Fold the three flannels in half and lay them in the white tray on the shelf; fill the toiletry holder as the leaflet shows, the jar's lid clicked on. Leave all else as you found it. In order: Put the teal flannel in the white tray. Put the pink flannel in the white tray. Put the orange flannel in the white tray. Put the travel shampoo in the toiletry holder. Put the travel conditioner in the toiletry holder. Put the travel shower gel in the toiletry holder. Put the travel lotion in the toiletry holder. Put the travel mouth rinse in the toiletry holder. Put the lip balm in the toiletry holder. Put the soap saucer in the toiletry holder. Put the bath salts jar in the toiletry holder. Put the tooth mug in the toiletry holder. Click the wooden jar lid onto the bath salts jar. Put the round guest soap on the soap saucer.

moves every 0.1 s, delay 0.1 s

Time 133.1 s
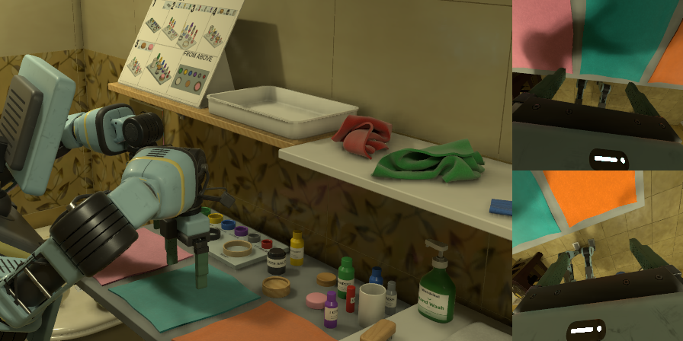C518 R469658564500600500554500416110e443606491 L438663646500600501554500416110e374624686

hold
L500500500500501500500
L501501501500503500495
L501502502500506500500
L502503503500509500496
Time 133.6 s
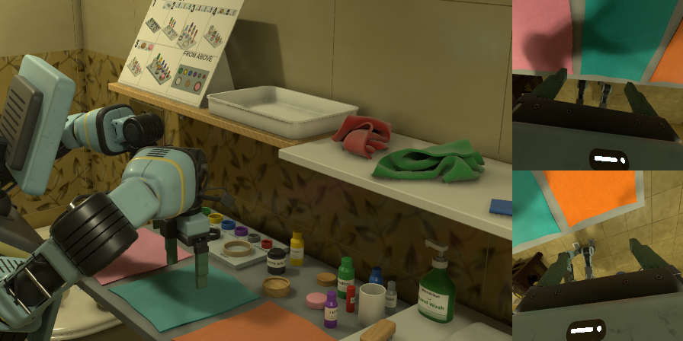C518 R468658564500600500554500416110e443606491 L438663646500600501551500414105e374624686

L502504504500513500500
L502505504500515500495
L503505505500516500500
L503504505500516500496
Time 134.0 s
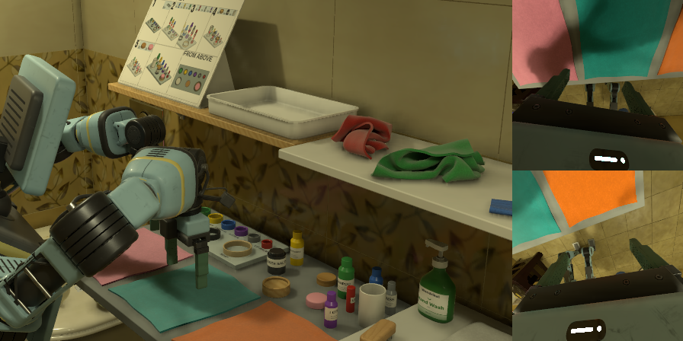C518 R468658564500600500554500416110e443606491 L439665648500600500533500405096e375626687

L503505504500516500500
L503505504500516500495
L503505505500516500500e501503501
L503505505500515500495e500502501
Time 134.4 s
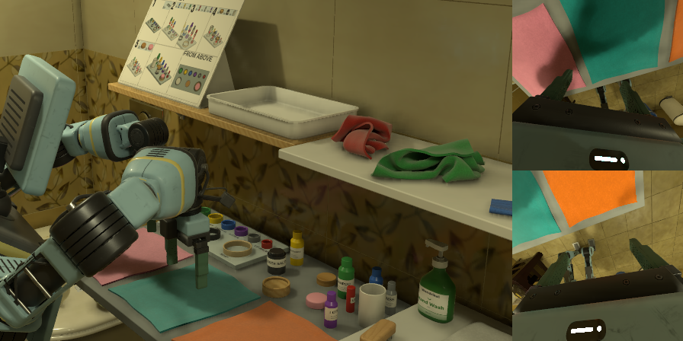C518 R469658564500600500554500416110e443606491 L440667650500600500508500400087e376629688

L503504505500515500500
L503505505500516500496
L503505505500516499500
L503505504500516499495
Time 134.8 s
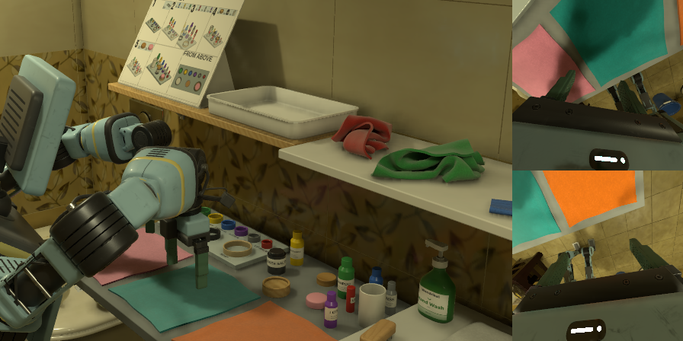C518 R469658564500600500554500416110e443606491 L442669652500600500484500401078e376631688

L503505504500516500500
L503505505500516500496
L503505505500516500500
L502505505500516500495e500502501
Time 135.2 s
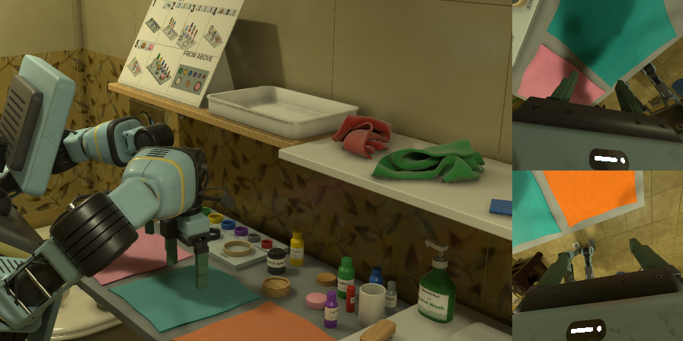C518 R469658564500600500554500416110e443606491 L443672654500600500460500409069e377634689

L503504504500516500500
L503504505500516500496
L503505505500516500500
L503505505500515500496
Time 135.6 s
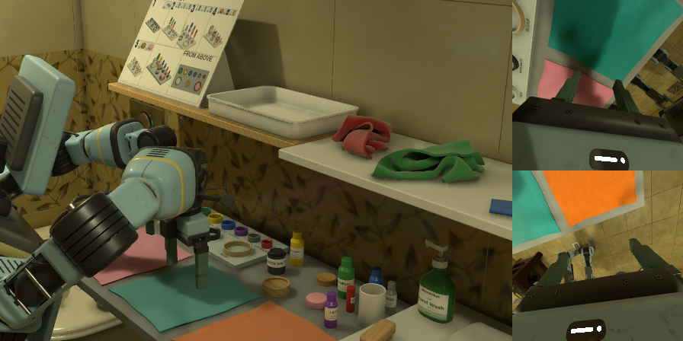C518 R468658564500600500554500416110e443606491 L444674656500600500438500422060e377636690

L502505504500514500500
L502504503500513500500
L502502503500510500500
L501502502500506500500
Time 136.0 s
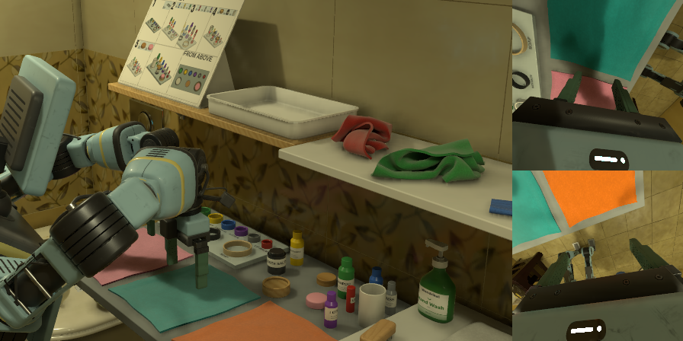C518 R468658564500600500554500416110e443606491 L445675658500600500423500436056e378638690

L501501501500503500500
hold
L500500500
hold
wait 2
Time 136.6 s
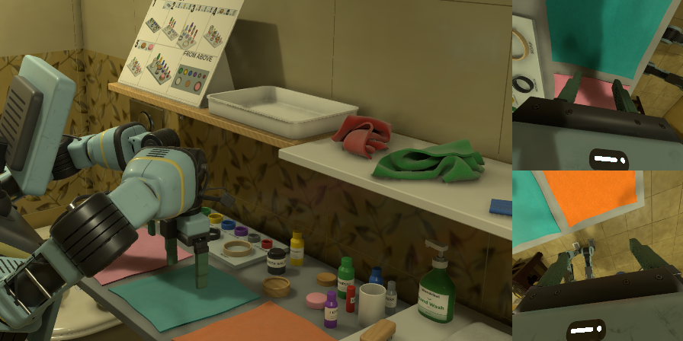C518 R468658564500600500554500416110e443606491 L446676658500600500420500439056e378639690

R502500498
R504499496501501499500
R506499494503501498500
R508499491504501498500e496504488
R510499488504502498500e495505486
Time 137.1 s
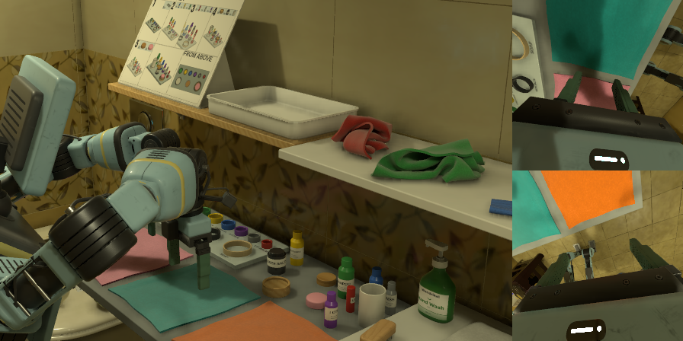C518 R470658562501600502553501415110e443607489 L446676659500600500420500439056e378639690

R511498487505502497500e495508483
R513499485506502497500e495511480
R515500482506502497500e494514478
R515501481507502496500e494517477
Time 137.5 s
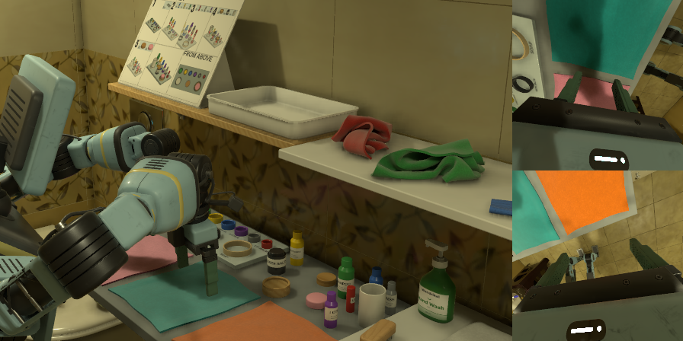C518 R475657556505599510550506414110e440611481 L446676659500600500420500439056e378639690

R516502481508502495500e494520476
R516504481509502496500e494523476
R516506482509501496500e495527476
R516508484510500495500e496531478
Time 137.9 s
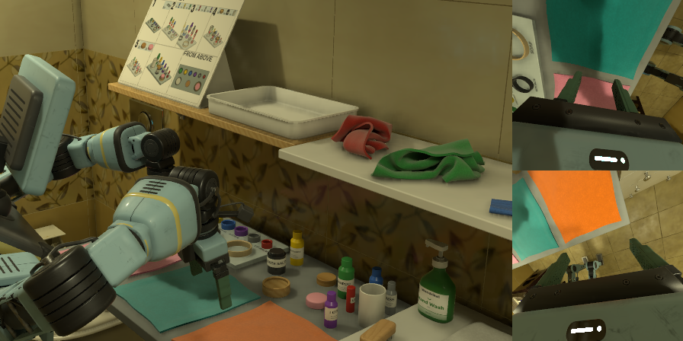C518 R482658547512597522548513413110e438620470 L446676658500600500420500439056e378639690

R516511487510500495500e497535479
R515513491510499495500e500537483
R514514497511497495500e502540486
R513516503511496495500e505544490
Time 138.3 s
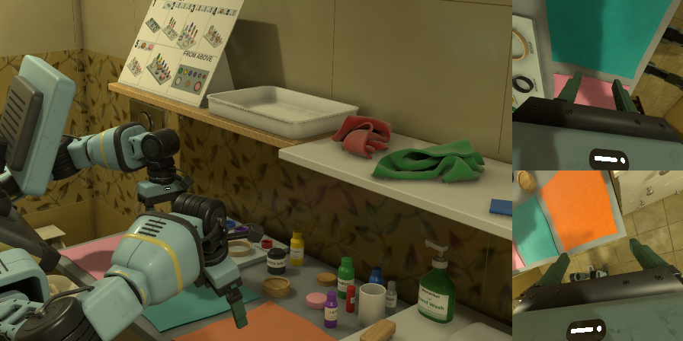C518 R489663542519591537550523417110e437635461 L446676658500600500420500439056e378639690

R512517509511494494500e507544495
R510516516511493494500e511545501
R508515524511492494500e514545507
R507515530510490494500e517543514
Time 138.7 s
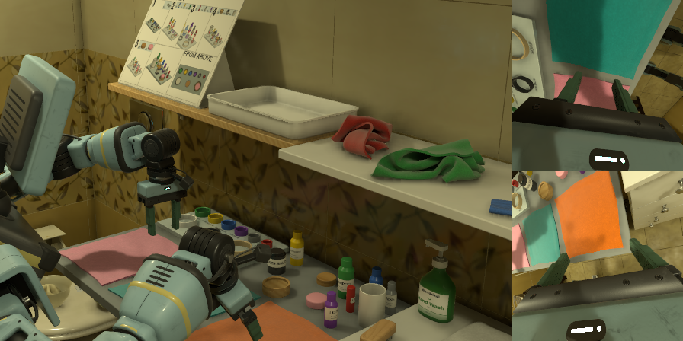C518 R494670545522582554560532426110e440655459 L446676658500600500420500439056e378639690

R504512536509488495500e520540520
R501511540507486496500e522533525
R499511542505485496500e523529530
R496510544503484497500e524524534
